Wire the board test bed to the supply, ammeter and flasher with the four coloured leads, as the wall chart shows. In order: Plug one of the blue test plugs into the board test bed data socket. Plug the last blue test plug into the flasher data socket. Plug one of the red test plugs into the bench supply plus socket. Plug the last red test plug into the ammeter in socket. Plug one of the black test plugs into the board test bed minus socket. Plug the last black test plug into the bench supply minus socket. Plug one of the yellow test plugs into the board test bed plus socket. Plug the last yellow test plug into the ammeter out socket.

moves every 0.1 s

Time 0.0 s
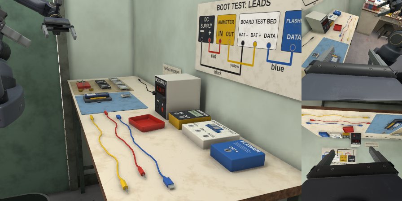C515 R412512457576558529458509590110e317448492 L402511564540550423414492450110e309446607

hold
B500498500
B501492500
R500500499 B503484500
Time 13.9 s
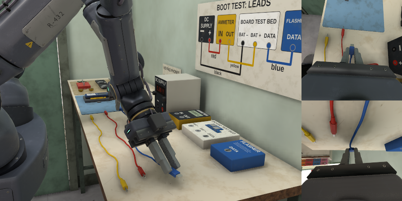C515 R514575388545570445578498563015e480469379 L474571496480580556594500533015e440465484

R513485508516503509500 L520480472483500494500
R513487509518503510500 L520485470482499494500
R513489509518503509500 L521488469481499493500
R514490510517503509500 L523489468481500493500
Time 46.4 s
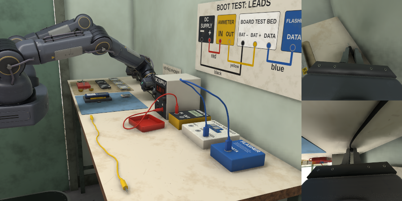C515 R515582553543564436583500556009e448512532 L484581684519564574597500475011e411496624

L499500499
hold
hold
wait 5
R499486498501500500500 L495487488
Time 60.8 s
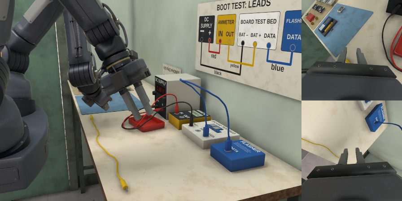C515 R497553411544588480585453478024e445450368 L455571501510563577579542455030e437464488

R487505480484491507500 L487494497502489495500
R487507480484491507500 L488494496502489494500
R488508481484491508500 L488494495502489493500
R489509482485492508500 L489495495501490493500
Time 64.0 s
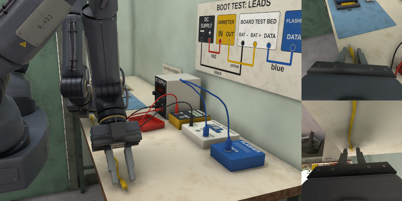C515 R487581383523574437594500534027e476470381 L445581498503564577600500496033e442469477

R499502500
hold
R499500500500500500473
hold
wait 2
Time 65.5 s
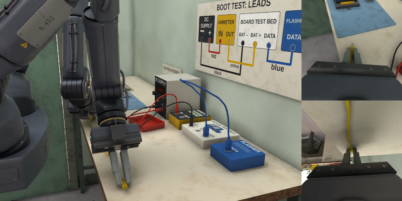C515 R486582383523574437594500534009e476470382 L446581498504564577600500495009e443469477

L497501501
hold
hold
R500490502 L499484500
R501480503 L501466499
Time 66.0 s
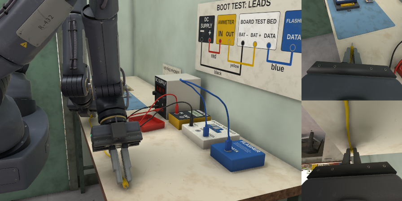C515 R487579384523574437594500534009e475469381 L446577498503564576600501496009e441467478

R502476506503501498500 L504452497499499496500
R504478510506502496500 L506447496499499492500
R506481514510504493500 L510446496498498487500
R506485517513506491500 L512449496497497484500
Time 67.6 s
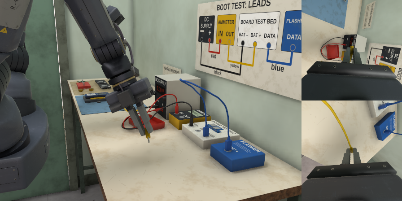C515 R499565417542590490588457481009e457456371 L480516488547571553565432534009e394444500

R508498527516506496500 L538493493486495487500
R508497527516506496500 L539497493485495488500
R509497527516506497500 L540502493485495488500
R510498526515506497500 L539505493485495489500
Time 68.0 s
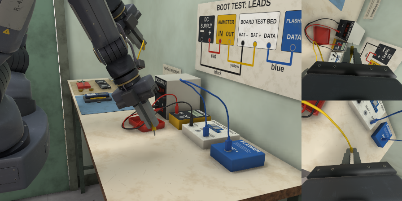C515 R503564429546588506584459463009e459456372 L497515485555572542549431553009e400445499

R511498526515506498500 L539509493484495490500
R511497525515506498500 L537512493483495491500
R512497524516506498500 L536515494483495492500
R513497523516505499500 L535517494483495493500
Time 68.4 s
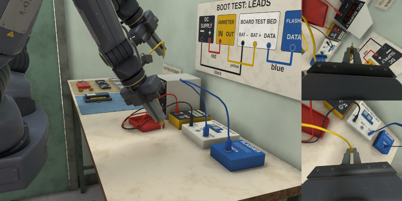C515 R509563439550584521579467448009e462458373 L513521482561574529537441572009e410448498

R515497521515505499500 L533519494483494494500
R516496519515505500500 L531521493482494494500
R518496516515505500500 L527524493481494495500
R519496513515505500500 L523525494482494497500
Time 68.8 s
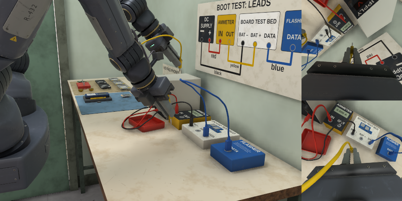C515 R516562447552578535574480436009e466462372 L526530480564575515526461588009e421453498

R519496511515504501500 L517526494482494498500
R520495508514504501500 L513528493482494499500
R521495505513503501500 L507530494481493499500
R523497503511502501500 L501531494482493500500
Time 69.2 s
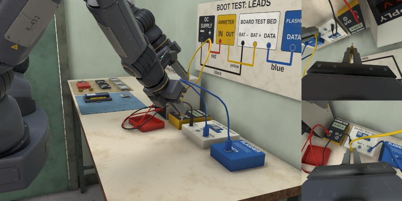C515 R525561450553571547571494430009e471468367 L531542477564576501516485598009e428458500

R527500499509502501500 L494538495484494501500
R529504497506501500500 L489545495486495502500
R522510495503501500500 L489540497491497502500
R513514496 L490532498
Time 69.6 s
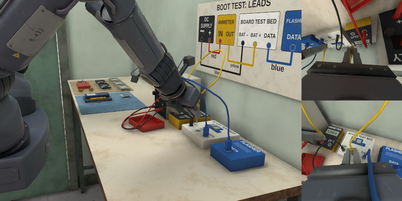C515 R536564448553567552570500428009e476475363 L528560475562578492510502599009e434463499

R505509498 L493519499
R501503499
hold
hold
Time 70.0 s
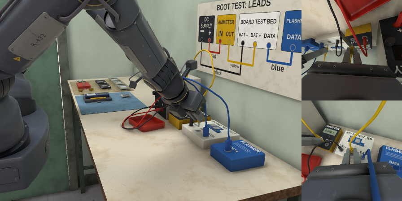C515 R537566448553567552570500428009e477478362 L527563475562578492510502599009e435463496

L499499500
hold
hold
R498499501
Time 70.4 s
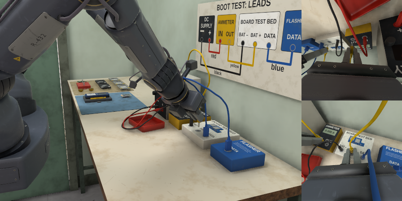C515 R537566448553567552570500428009e477478363 L527563475562578492510502599009e435463496

hold
hold
hold
hold
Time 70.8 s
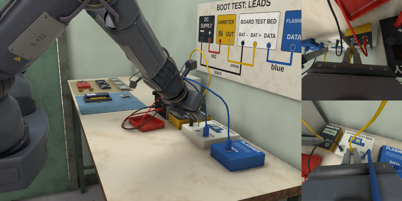C515 R537566448553567552570500428009e478478363 L527563475562578492510502599009e435463496

hold
hold
hold
hold
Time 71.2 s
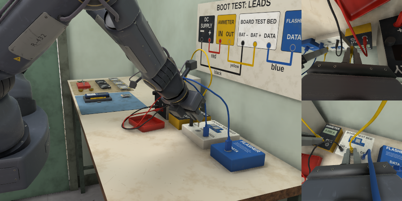C515 R537566448553567552570500428009e478478363 L527563475562578492510502599009e435463496

R499503502 L499505500501499499500
R499507502 L500509501501499498500
R499508501 L500509500
R499506500 L499506500
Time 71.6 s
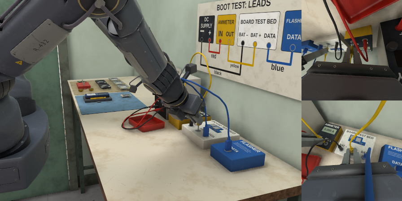C515 R537569448553567552570500428009e479481362 L527566475564577493510501600009e437464490

R499504501 L498504501
R499504501 L499503500
L499503501
hold
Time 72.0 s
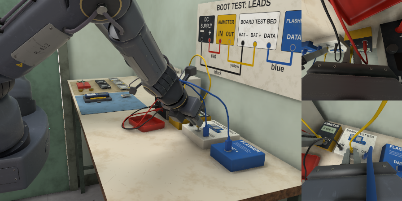C515 R537570449553567552570500428009e480483361 L527567475564577493509501600009e438464488

hold
R499504501 L499505500
R499509501 L499510500
R499512500 L499513500
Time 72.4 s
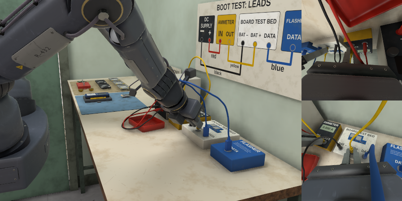C515 R537572449553567552570500428009e481485361 L527569475564576493509501600009e438465486

R499512501 L499513500
R499513501 L499515500
R499513501 L499515500
R499511501 L499513500
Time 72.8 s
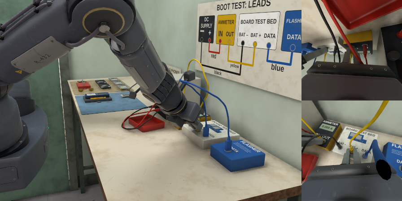C515 R537573449554566552569500428009e483489359 L527570475565575493509501600009e440466482

R499510501 L499511500
R499507501 L499508500
R499503501 L499504500
R499500501 L499501500
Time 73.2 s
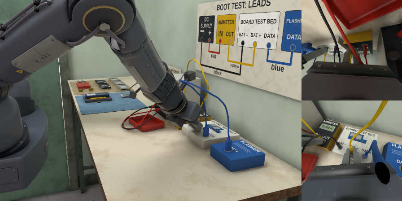C515 R537573449554567552570500428009e482488359 L527570475565576493509501600009e439466483

R499498501 L499499500
hold
L498498500
hold
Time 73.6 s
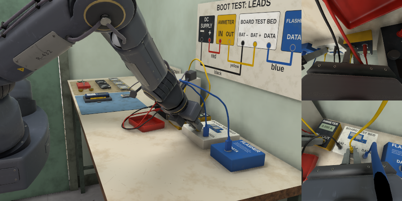C515 R537573449553567551570500428009e482486360 L527570475564577493509501600009e439465485

hold
hold
hold
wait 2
R499498501500500499512 L498498500500500500512
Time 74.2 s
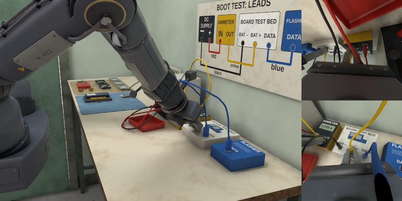C515 R537573449553568551570500428009e482486360 L527570475564577493509501600009e439465485

hold
hold
L498500501
hold
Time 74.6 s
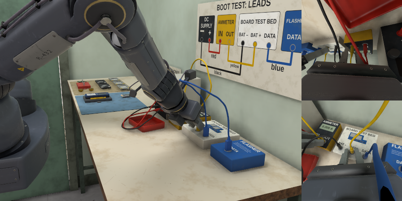C515 R537572449553567551570500428021e482486360 L527570475564577493509501600021e439465485

hold
hold
hold
R497498498 L497498500500500500503
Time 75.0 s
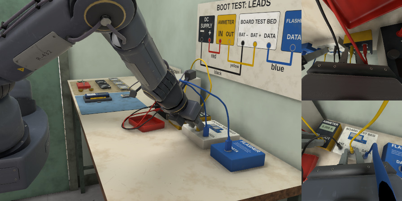C515 R537572449553567551570500428021e482486360 L527570475564577493509501600021e439465486

R491491492500500500503 L487488501500500500503
R484483486500500500504 L477476501500500500504
R478475481e475470490 L474463501e468476522
R476471480500500500506e468464492 L479455500e466479536
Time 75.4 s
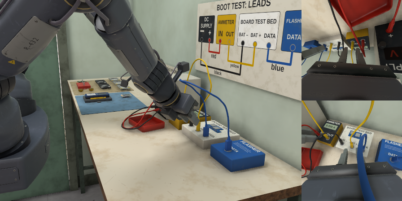C515 R530565442553567551570500428027e476479356 L519559475564577493509501600025e430458489

R477468481e464462494 L487450500e467485541
R478467483500500500503 L494447498500500500505e472490536
R479466485 L501447496499501499500
R481467486501500500500 L505448495498502497500
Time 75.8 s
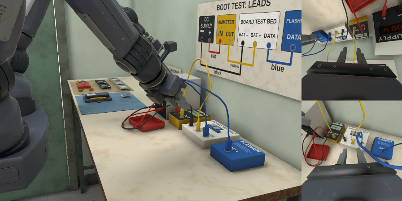C515 R521551435553567552570500428030e459463355 L518537474564576492510502599030e418453503

R483469488 L507452495497502496500
R485472490501499500500 L508456496497501495500
R485471488501499499506 L507457497497500493506
R481468481502500499500 L503455499498499491500
